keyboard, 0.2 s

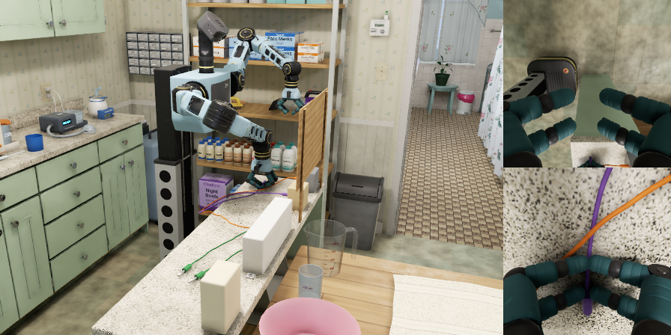R 47 709 1770, 1 100 2, -96 0 27, 0, tips 19 -5 110, 19 8 110, -19 10 110, -19 -10 110. L 189 508 2219, 0 100 0, 94 0 -34, 22, tips 19 19 109, 19 -19 109, -19 -19 109, -19 19 109. Base. Camera 1563, 0 33 94, 100 -1 0

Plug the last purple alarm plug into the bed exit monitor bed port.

R> thumb 0 9 -10 index 0 -14 -15 middle 0 -19 -15 ring 0 18 -15 L> x1
